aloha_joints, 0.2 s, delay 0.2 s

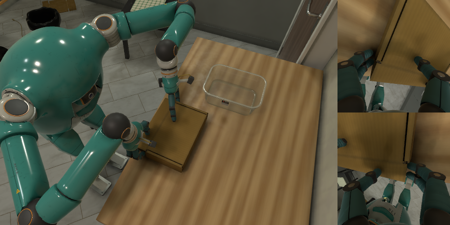R joints 97 61 -39 120 -83 91 -16, 443 -70 43, 3 37 -93, 11 -92 -36, 55, tips 0 -36 145, 12 36 146, -12 36 146. L joints 111 73 -59 127 -91 81 18, 471 111 39, 27 -23 -93, 39 -86 32, 91, tips 0 55 145, 12 -53 147, -12 -53 147. Torso joints 336. Base. Camera 717 -402 818, -27 51 -82, 88 47 1
[1.929, 1.273, -1.029, 2.220, -1.583, 1.422, 0.308, 0.72, 0.000, 0.055, 0.145, 0.012, -0.053, 0.147, -0.012, -0.053, 0.147, 1.688, 1.060, -0.688, 2.097, -1.447, 1.594, -0.271, 0.44, 0.000, -0.036, 0.145, 0.012, 0.036, 0.146, -0.012, 0.036, 0.146, 0.336, 0.000, 0.000, 0.000]

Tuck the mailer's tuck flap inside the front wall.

[1.932, 1.258, -1.045, 2.209, -1.583, 1.442, 0.307, 0.60, 0.000, 0.048, 0.146, 0.012, -0.053, 0.147, -0.012, -0.052, 0.146, 1.682, 1.060, -0.690, 2.100, -1.452, 1.590, -0.273, 0.43, 0.000, -0.036, 0.145, 0.012, 0.035, 0.147, -0.012, 0.036, 0.147, 0.335, 0.000, 0.000, 0.000]
